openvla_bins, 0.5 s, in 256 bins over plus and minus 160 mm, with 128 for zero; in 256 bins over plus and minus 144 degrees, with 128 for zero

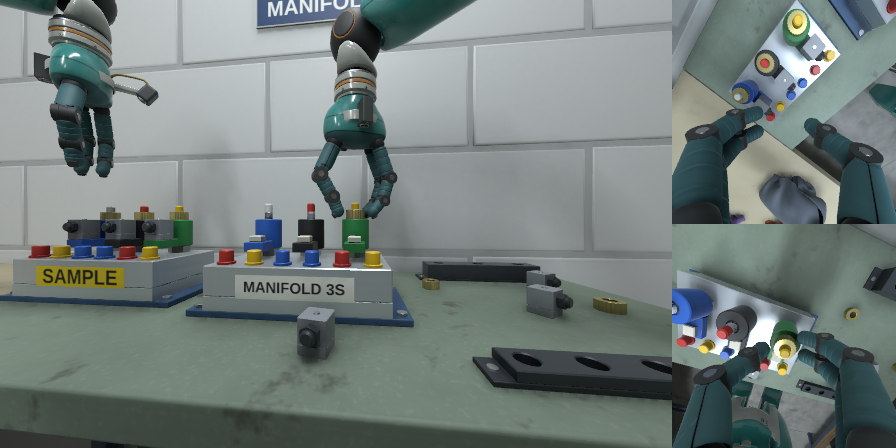R 26 -25 319, -1 100 0, 96 1 28, 31, tips 0 -25 146, 12 23 146, -12 23 147. L -357 -90 318, 0 100 1, 55 1 -83, 45, tips 0 31 145, 12 -31 147, -12 -31 146. Base. Head 6 0. Camera 105, 0 -100 0

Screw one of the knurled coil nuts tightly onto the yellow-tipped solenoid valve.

130 128 127 129 73 128 62 128 128 128 128 128 128 128 128 128 128 128 128 128 128 128 92 128 128 128 128 128 128 128 128 128 128 128 128 128 128
